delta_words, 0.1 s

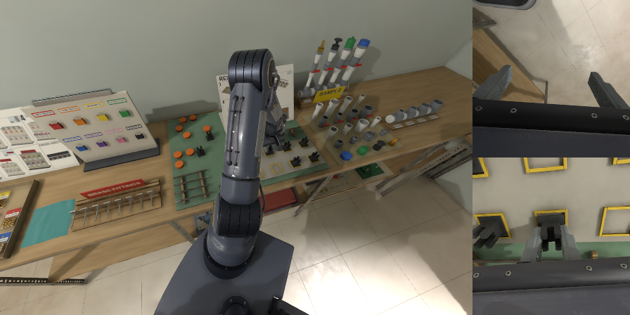R 166 692 547, 7 99 12, -95 10 -28, 24. L -463 482 -263, 0 100 0, -41 0 -91, 110. Base. Head -66 54. Camera 745, 0 81 58, 100 0 0

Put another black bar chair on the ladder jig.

R left 1 down 3 near 2 tipnear 2 tipleft 1 close 24 L right 0 B500500500
